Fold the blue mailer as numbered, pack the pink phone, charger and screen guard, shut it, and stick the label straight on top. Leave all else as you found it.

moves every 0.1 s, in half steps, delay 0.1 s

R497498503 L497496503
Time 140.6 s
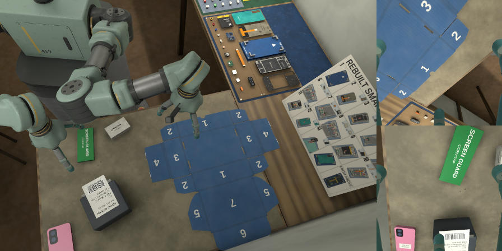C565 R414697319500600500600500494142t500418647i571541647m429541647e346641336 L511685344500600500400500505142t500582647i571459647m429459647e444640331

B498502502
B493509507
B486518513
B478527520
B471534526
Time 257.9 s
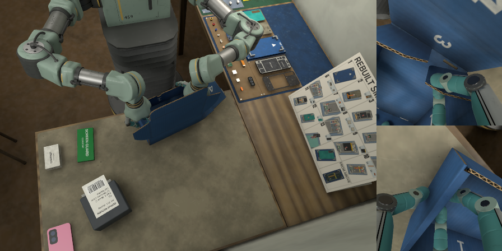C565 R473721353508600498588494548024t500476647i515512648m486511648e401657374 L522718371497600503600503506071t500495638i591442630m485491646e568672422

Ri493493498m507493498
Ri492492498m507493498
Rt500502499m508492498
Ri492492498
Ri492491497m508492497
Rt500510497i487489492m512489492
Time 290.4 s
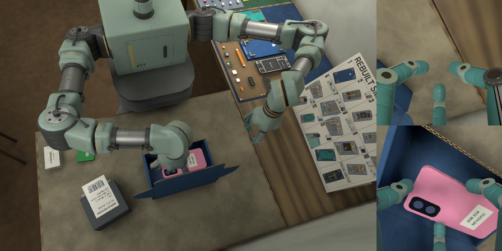C565 R503708307499600500596500527078t500454646i540524646m459524646e433648315 L574699335497600493596505528033t500524646i521488647m479488646e610650399

R500580494
R497568500
R497550503
R497534503
R497516500
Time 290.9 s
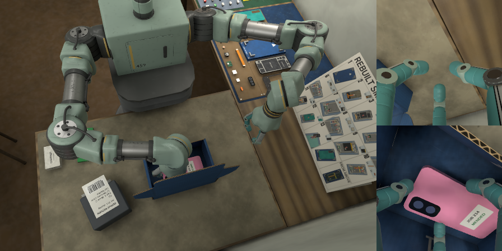C565 R503725306499600500596501527078t500454646i541524646m459524646e433659313 L574699335497600493596505528033t500524646i521488647m479488646e610650399

hold
hold
R499496502i469488491m530489492
R499496502500500500500
hold
Rm532488491
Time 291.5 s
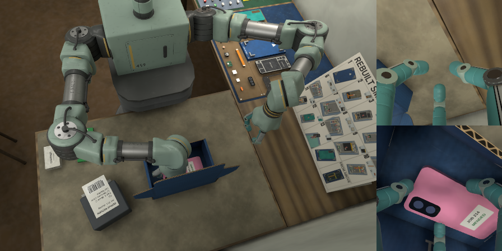C565 R503726306500600500596500527078t500454646i541524646m459525646e433660313 L574699335497600493596505528033t500524646i521488647m479488646e610650399

R496498502t500513498i474488494m527488494
Rt500505500i488495499m512495499
Rt500499500i501500500m499500500
Rt500498500i501501500m498501500
R499498502t500497500i502502500m498502500
R499498502t500497500i503502500m497502500
Rt500495500i504502500m496503500
Ri504502500m495503500
hold
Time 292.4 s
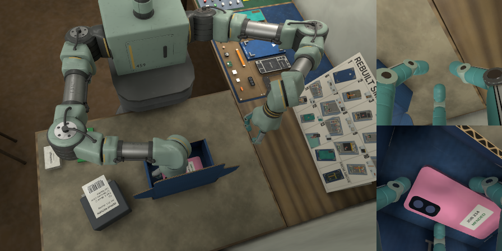C565 R503726306500600500596500528088t500449646i545527646m455527646e433660313 L574699335497600493596505528033t500524646i521488647m479488646e610650399

Ri501500500m497501500
hold
Rm499500500
Rm501499500
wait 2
R496470502t500497500i502501500m499501500
R497438503i503501500
R496404507i502501500m499500500
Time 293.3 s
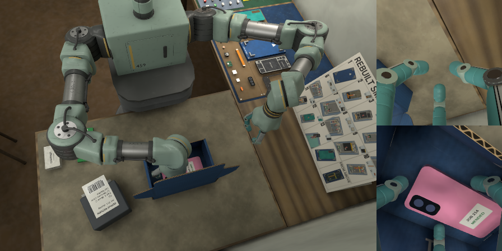C565 R503724306500600500596500528094t500446646i547528646m452528646e433660313 L574699335497600493596505528033t500524646i521488647m479488646e610650399

R491392513
R477402517
R456424518
R420452513500494500500
R387468509500486500500
